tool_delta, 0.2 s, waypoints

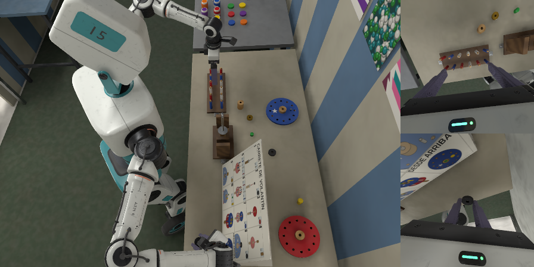R -104 1161 171, -37 87 32, -64 1 -77, 35. L -15 1039 924, 0 100 0, -5 0 -100, 128. Base. Camera 1226, -7 87 49, 100 8 0

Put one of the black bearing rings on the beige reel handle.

R441430465497500494491 L500500500501501499500 B500500500
